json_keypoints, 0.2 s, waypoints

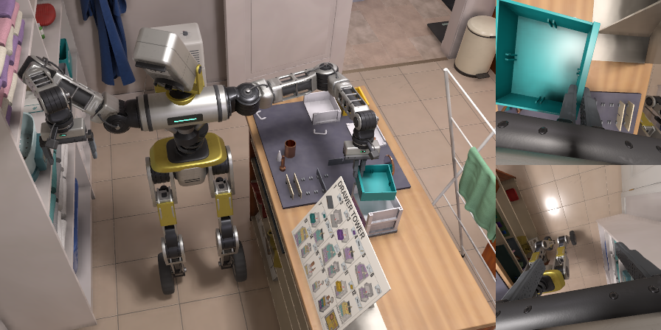R 323 -336 457, 0 0 -100, 0 -100 0, 110. L 334 548 204, 19 -4 -98, -16 -99 1, 8. Base. Camera 1463 -46 1547, -67 13 -73, 19 98 -1
{"right": {"points": [322.8, -335.6, 577.4, 322.7, -270.7, 457.4, 322.9, -400.7, 457.5]}, "left": {"points": [310.9, 552.4, 321.4, 331.6, 534.3, 203.7, 336.0, 561.8, 203.6]}, "base": [0.0, 0.0, 0.000]}

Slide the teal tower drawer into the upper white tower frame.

{"right": {"points": [322.0, -335.8, 577.4, 322.0, -270.8, 457.4, 322.1, -400.8, 457.4]}, "left": {"points": [326.3, 540.0, 309.5, 350.7, 529.2, 192.1, 350.7, 549.2, 192.0]}}
